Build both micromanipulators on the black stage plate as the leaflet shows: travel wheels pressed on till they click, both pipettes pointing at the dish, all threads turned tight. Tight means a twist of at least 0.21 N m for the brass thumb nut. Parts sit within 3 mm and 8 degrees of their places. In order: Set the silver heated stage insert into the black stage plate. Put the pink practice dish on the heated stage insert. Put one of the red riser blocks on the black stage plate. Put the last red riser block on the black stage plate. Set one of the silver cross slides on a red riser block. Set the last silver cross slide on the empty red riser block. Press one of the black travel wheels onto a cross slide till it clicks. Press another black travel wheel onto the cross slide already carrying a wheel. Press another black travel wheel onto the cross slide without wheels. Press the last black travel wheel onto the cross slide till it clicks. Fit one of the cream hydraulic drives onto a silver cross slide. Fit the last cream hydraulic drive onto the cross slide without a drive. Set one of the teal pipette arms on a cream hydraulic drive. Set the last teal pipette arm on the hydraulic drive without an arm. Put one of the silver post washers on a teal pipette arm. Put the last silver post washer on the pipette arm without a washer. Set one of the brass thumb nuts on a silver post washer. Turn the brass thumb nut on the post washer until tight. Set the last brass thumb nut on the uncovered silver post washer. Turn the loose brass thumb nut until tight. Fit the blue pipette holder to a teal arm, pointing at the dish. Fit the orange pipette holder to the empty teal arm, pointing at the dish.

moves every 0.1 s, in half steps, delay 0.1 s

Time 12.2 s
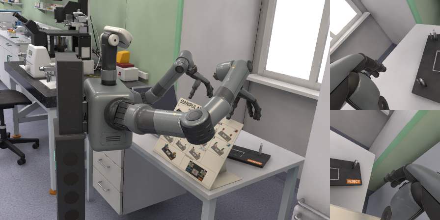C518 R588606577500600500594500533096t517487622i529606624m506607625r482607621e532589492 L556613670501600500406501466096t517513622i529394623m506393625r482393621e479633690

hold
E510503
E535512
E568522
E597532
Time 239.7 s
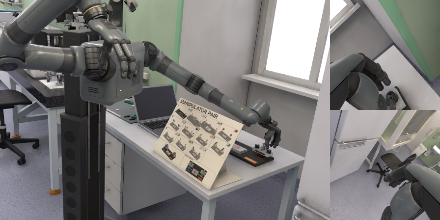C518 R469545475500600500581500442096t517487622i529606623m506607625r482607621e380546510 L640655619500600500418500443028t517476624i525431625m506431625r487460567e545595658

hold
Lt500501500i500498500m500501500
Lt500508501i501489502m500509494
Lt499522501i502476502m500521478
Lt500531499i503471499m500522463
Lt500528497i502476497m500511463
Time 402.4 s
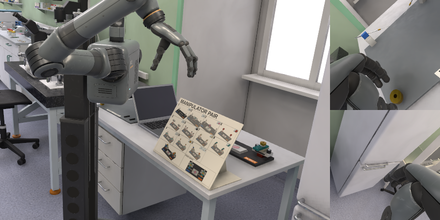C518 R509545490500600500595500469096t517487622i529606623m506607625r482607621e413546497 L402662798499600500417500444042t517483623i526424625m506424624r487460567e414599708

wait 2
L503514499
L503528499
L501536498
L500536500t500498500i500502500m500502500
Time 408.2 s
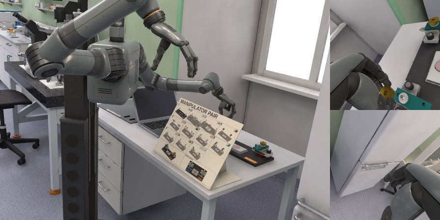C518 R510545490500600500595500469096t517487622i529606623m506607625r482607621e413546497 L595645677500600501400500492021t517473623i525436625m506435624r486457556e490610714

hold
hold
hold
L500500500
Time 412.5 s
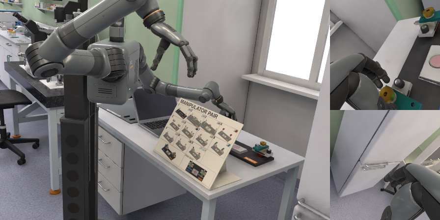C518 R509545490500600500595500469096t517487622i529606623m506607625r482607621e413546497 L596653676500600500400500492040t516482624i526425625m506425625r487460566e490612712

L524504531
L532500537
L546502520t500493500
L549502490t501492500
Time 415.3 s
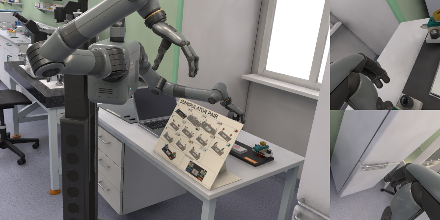C518 R510545490500600500595500469096t517487622i529606623m506607625r482607621e413546497 L605653672500600500400500493032t515473622i526425625m506425625r487460566e497612707

L452504513t504508502
R500498504 L469500545t501505501
L499502558t498504500
R504500505 L525502552t494501499
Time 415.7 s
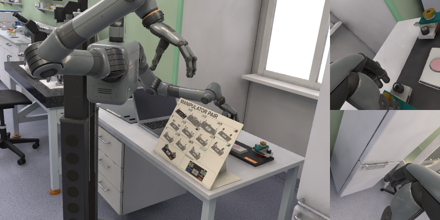C518 R509545490500600501595500469096t517487622i529606623m506607625r482607621e413546497 L598654677500600500400500492046t521487624i526425625m506425625r487460566e491612711

L548500525t494495499
L551500489t497492499
R502500496 L533500454t500493500
L505498439t502494500
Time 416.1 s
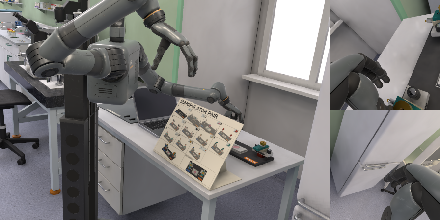C518 R510545491500600500595500469096t517487622i529606623m506607625r482607621e414546497 L607654677500600500400500492036t511477623i526425625m506425625r487460566e497611708

L474498447t506498500e491510495
R495502497 L454502471t505505501e471508512
L452502513t503508501
R500498504 L463502535t501509501
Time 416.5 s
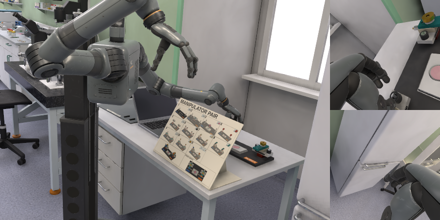C518 R509545490500600501595500469096t517487622i529606623m506607625r482607621e413546497 L600654672500600500400500492036t519477623i526425625m506425625r487460566e493613709

L483502527t499507501
L497502514500500500500t497504500
Lt497501500
Lt497499500
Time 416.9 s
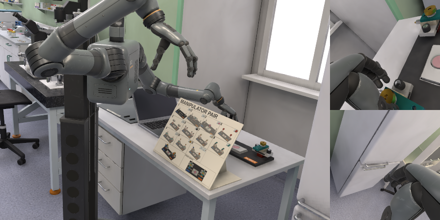C518 R510545490500600500595500469096t517487622i529606623m506607625r482607621e413546497 L597654676500600500400500492043t517485624i526425625m506425625r487460566e490612711

R498500499 L501498498
Lt499498500
Lt500497500
hold
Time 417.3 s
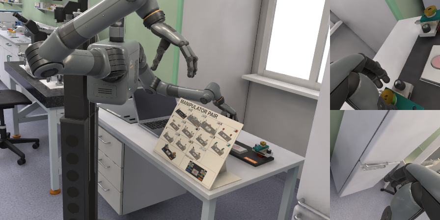C518 R509545490500600500595500469096t517487622i529606623m506607625r482607621e413546497 L597654676500600500400500492042t516484624i526425625m506425625r487460566e490612711

R500500500 Lt500496500
L500498500t500496499
hold
Lt501496499
L502498501t501496500
L502496501t501495500
L510496519
L523496537
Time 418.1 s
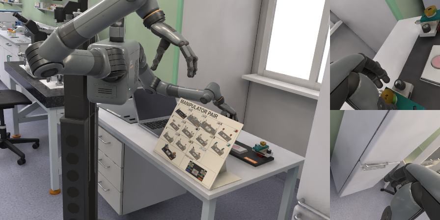C518 R509545490500600500595500469096t517487622i529606623m506607625r482607621e413546497 L597654676500600500400500492042t517483624i526425625m506425625r487460566e490612712

L540498531t500493499
L552500505t501491499
L540502471t502491499
L518500444t503494499
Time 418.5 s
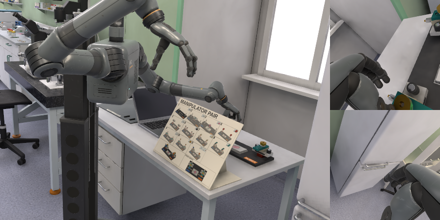C518 R509545491500600500595500469096t517487622i529606623m506607625r482607621e413546497 L605653680500600500400500492038t515480623i526425625m506425625r487460566e497611709

L486500445
L460500465t501503501
L454500501t500505501
L461502531t499505501
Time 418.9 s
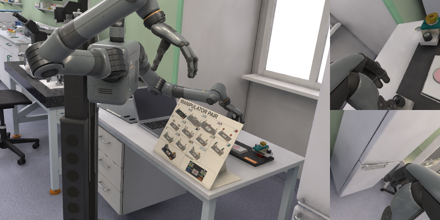C518 R509545490500600501595500469096t517487622i529606623m506607625r482607621e413546497 L601653671500600500400500492036t518477623i526425625m506425625r487460566e494613708

L485502549
L512502558t495503500
R504500502 L537502542
L553500510t497494500
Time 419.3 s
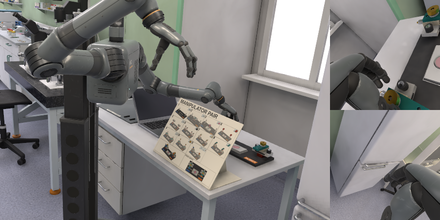C518 R509545490500600500595500469096t517487622i529606623m506607625r482607621e413546497 L601653681500600500400500492044t515486624i526425625m506425625r487460566e492611711

R503500499 L548500496t500495500
L530498500t501495500
L486498513t502498500e487494516
L443498517t502500500e450498535
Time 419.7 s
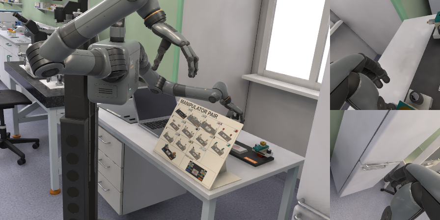C518 R510545490500600500595500469096t517487622i529606623m506607625r482607621e413546497 L607654681500600500400500492039t515481624i526425625m506425625r487460566e496610710

L432500491
L449498455
L473500452
hold
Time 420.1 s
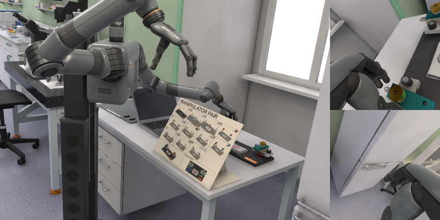C518 R509545490500600500595500469096t517487622i529606623m506607625r482607621e413546497 L595653676501600500400501492040t517481624i526425625m506425625r487460566e488612712

L500500496
hold
hold
hold
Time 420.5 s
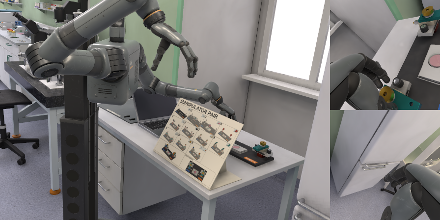C518 R509545490500600500595500469096t517487622i529606623m506607625r482607621e413546497 L595653675500600500400500492040t517481624i526425625m506425625r487460566e488612712

Lt500495500i500504500m500505500
L500500500t500490500i499510500m500510500
Lt500488500i499512500m500512500
Lt500496499i500502499m500502499
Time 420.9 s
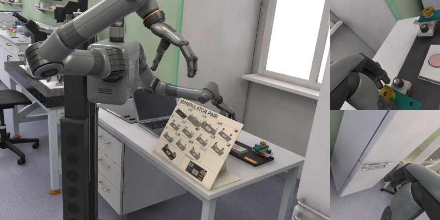C518 R509545490500600500595500469096t517487622i529606623m506607625r482607621e413546497 L595653675500600500400500492027t517475624i525432625m506432625r487460566e488612712

Lt501486496i500503498m500504497r500500499
Lt503472489i499510496m500511494r500500497
Lt504462482i499517494m500516492
Lt504464483m500516493r500500497
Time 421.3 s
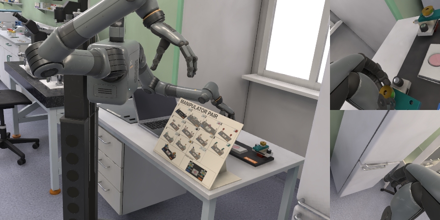C518 R509545490500600500595500469096t517487622i529606623m506607625r482607621e413546497 L594654675500600500400500492020t518471623i525435623m506435623r487460564e488613712

Lt504463483i499518494m500518493r500500497
Lr500500497
L504498502500512500500r500500497
L502498501500540500500t504464483i499517494r500500497
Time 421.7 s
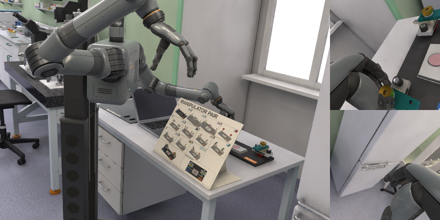C518 R509545490500600500595500469096t517487622i529606623m506607625r482607621e413546497 L595653675500600500400500496019t518471623i525436624m506435624r487460560e488612713

L501498503500562500500t503465485i499516495m500516493
L501498503498572499500t503467485i499515495r500499498
L502498501498574499500t503468486m500515493
L502498501500574500500t503469487i499514495m500515494r500499499
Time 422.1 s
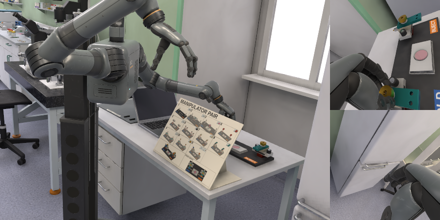C518 R509545490500600500595500469096t517487622i529606623m506607625r482607621e413546497 L594654675500600500410500544019t517471623i525436624m506435624r487459557e490603720

L502498501500574500500r500499499
L502498501498574499500m500514494r500499499
L502498501497574501500t502470488r500499499
L502498501499574502500
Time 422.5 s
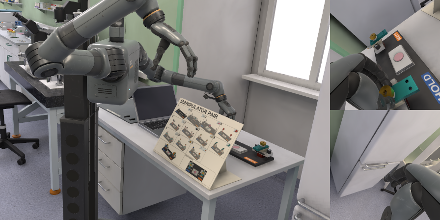C518 R509545490500600500595500469096t517487622i529606623m506607625r482607621e413546497 L594654676501600500440500580019t517471623i525436624m506435624r486458556e498596720

L502496501500574500500
L501496498498576499500
L501496498498576499500
L501496498500574500500
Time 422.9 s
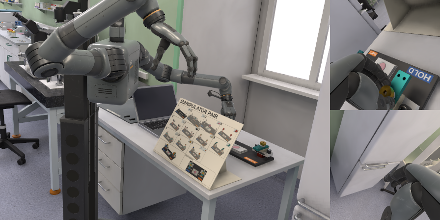C518 R509545490500600500595500469096t517487622i529606623m506607625r482607621e413546497 L594654676501600500491500600019t517471623i525436624m506435624r486457556e510595712

L501496498500574500500
L501494498500574500500
L501494498500574500500
L501494498502576501500
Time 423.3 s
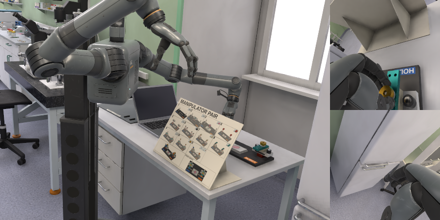C518 R510545490500600500595500469096t517487622i529606623m506607625r482607621e413546497 L594654676501600499550500586019t517471623i525436624m506435624r486457556e523590699

L501494498502576501500
L501494498500574500500
L501494498500574500500
L498494499503574499500
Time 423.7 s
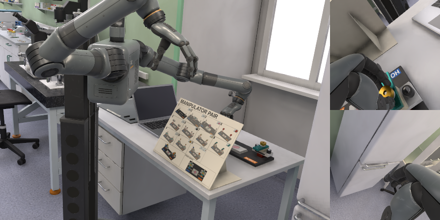C518 R510545490500600500595500469096t517487622i529606623m506607625r482607621e413546497 L595654676500600499588500547019t517471623i525436624m506435624r486457556e533585682

L498494499503574499500
L498494499502576501500
L498494499502564501500e501494498
Re505506496 L498494499500534500500
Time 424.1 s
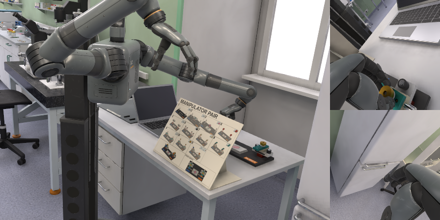C518 R510545490500600500595500469096t517487622i529606623m506607625r482607621e413546497 L595654676501600500600499502019t517471623i525436624m506435624r486457556e535584678

L497494501500512500500
hold
hold
L498498499
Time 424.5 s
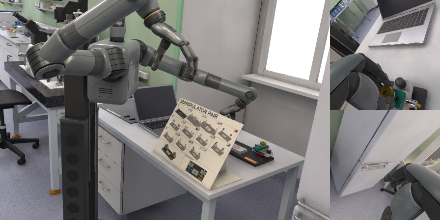C518 R510545490500600500595500469096t517487622i529606623m506607625r482607621e414547497 L595654676501600500600499492019t517471623i525436624m506435624r486457556e535584678

hold
hold
hold
Lt502479493i499510497m500510496
Lt500494498i500503499m500503499
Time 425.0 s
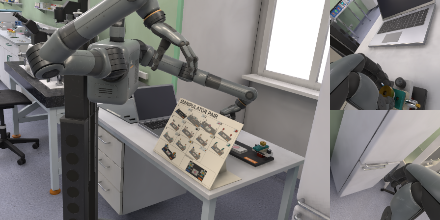C518 R510545490500600500595500469096t517487622i529606623m506607625r482607621e414547497 L595654676501600500600499492021t517473623i525436624m506434624r486457556e535584677

Lt500501500i500499500m500499500
Lt500501500
Lt500501500i500498500m500498500
Lt500501500i500497500m500497500
Lt500506499i501493500m500494500r500501502
Lt500509500i501492501m500493501r500501505
Lt500506500m500495500r500500506
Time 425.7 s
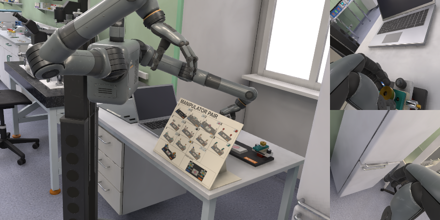C518 R509545490500600500595500469096t517487622i529606623m506607625r482607621e414547497 L595654676501600500600499492035t517480623i526428624m506428624r487458558e535584678

Lr500501505
L499498502500492500500m500499500r500501505
L497494501500466500500t500499500r500501504
L495492502500440500500
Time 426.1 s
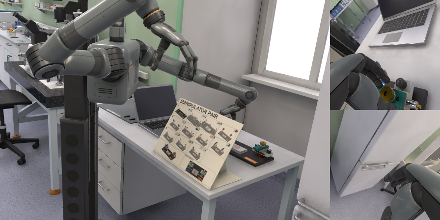C518 R509545490500600500595500469096t517487622i529606623m506607625r482607621e414547497 L594653676501600500600499503040t516482623i526426625m506425625r487459565e535583678

L496496500500430500500
L497498501500428500500
L500500500500428500500
L500500500500428500500
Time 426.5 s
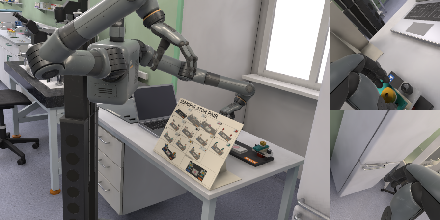C518 R509545490500600500595500469096t517487622i529606623m506607625r482607621e414547497 L594653676500600501585499553040t517481623i526426625m506425625r487459566e532585687

L498500499500428500500e462518572
L498500499500428500500r500500501
L498500499498428499500
L500500500498426499500
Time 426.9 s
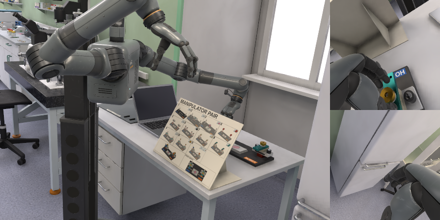C518 R509545490500600501595500469096t517487622i529606623m506607625r482607621e414547497 L594653676500600502545499589040t517481623i526426625m506425625r487459567e522589701

L500500500498426499500
L498500499501428498500
L498500499501428498500
L498502499498428499500e440502550
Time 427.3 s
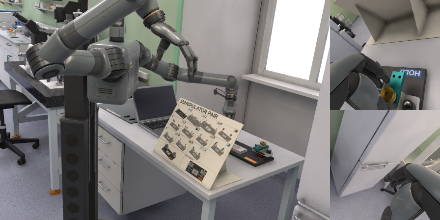C518 R509545490500600501595500469096t517487622i529606623m506607625r482607621e414547497 L594652676499600502498498600040t517481623i526426625m506425625r487459567e509593714

L500502500500428500500
L500502500501428498500
L500502500501428498500
R500500500 L500502500501428498500
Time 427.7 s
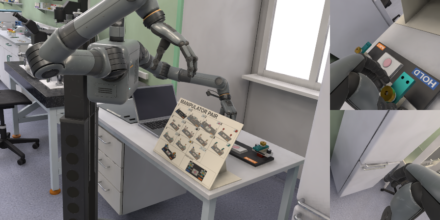C518 R509545490500600500595500469096t517487622i529606623m506607625r482607621e414547497 L594652676499600501441498581040t517481623i526426625m506425625r487459567e498592722

L499502497501428498500
L499502497501428498500
L501502498501428498500
L501502498501434498500
